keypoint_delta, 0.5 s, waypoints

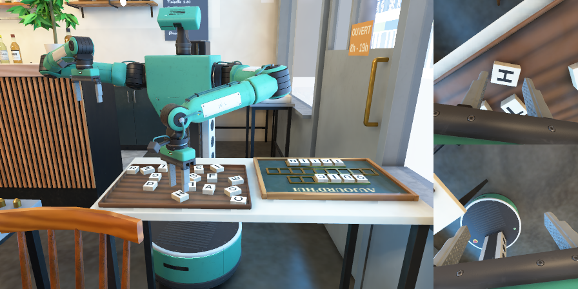R -534 175 1216, 0 100 0, -90 0 43, 110. L -117 378 804, 0 100 -1, -71 1 70, 51. Base. Camera 429, 0 30 95, 100 1 0

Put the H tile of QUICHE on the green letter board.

R500500500 L501525500500500501499500500 B500500500
